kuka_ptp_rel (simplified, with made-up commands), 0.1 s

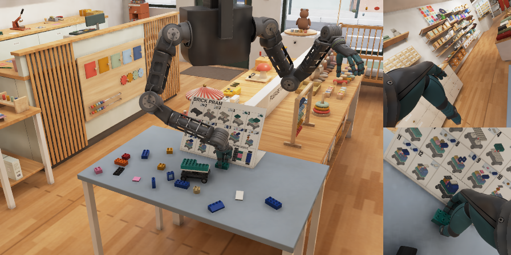R joints 19 29 -62 88 70 -76 -95, 274 -78 21, -3 -2 -100, -73 68 0, 36, tips 15 21 124, 24 72 125, 6 71 126, -10 41 66. L joints 2 26 36 134 44 -90 -4, 449 437 466, 34 -1 -94, -94 0 -34, 96, tips 15 12 123, 21 -106 124, 4 -106 125, -13 -107 122. Torso joints 521. Base. Camera 1733 -706 959, -86 28 -42, 32 95 -2

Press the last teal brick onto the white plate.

R: GRIP(28.1)
R: SET_index({index_x 0.0, index_y -1.3, index_z 0.0})
R: SET_middle({middle_x 0.0, middle_y -1.9, middle_z 0.0})
